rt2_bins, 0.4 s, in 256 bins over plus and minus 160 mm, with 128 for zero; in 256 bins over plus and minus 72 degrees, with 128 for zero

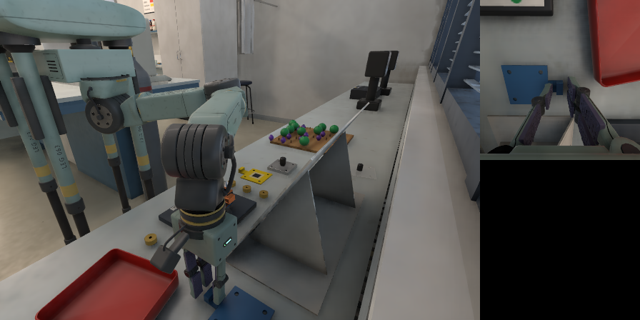R 755 -178 28, 0 0 -100, -100 1 0, 26. Base. Camera 953 -372 386, -52 75 -42, 82 57 -1

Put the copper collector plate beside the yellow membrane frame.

0 116 153 178 128 128 128 199 128 128 128
